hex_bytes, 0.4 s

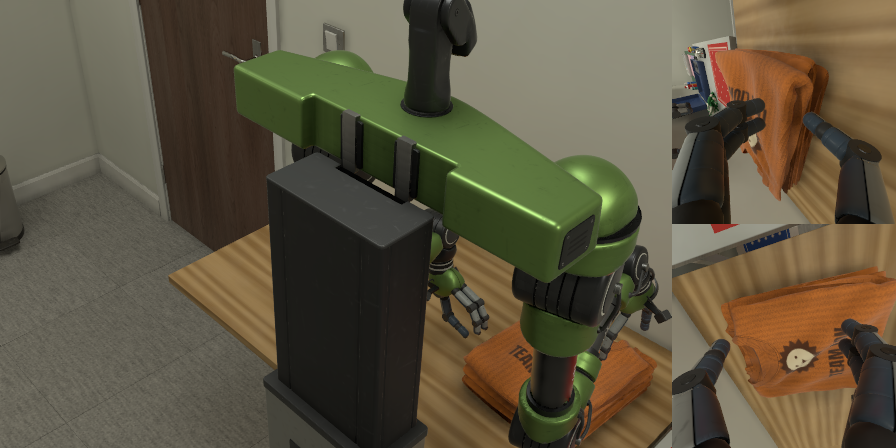R 575 1131 1204, 0 100 1, -84 0 -55, 120, tips 0 -69 146, 12 68 147, -12 68 147. L 293 1208 1315, 48 67 -57, -43 75 51, 41, tips 0 30 145, 12 -29 147, -12 -28 147. Base. Camera 2109, 0 58 82, 100 0 0

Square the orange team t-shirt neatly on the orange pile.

8008008008008008000D88008008008008008008008008008068128097F37FA806A4B8008348008007D58028007C7800800800800
